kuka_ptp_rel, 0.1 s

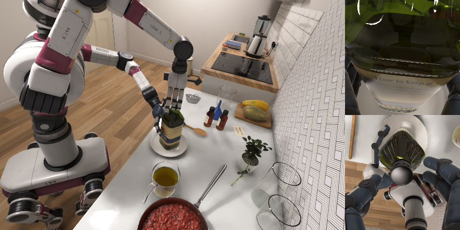R joints 168 -15 -14 98 22 -60 101, 577 -238 276, 0 0 -100, -48 -88 0, 62, tips 0 -41 144, 23 39 146, 0 39 146, -23 102 129. L joints 91 10 80 88 -129 -8 116, 582 -237 112, 22 -91 -34, -97 -23 0, 114, tips 0 66 145, 23 -65 147, 0 -66 147, -23 -65 147. Torso joints 132. Camera 277 -798 683, 38 70 -60, 91 -39 12

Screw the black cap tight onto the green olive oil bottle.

R: PTP_REL {A1 0.32, A2 0.82, A3 0.02, A4 -0.40, A5 0.23, A6 -0.64, A7 -0.33}
R: GRIP(62.2)
L: PTP_REL {A1 -0.01, A2 0.06, A3 0.01, A4 0.05, A5 -0.01, A6 0.03, A7 0.00}
L: GRIP(114.4)
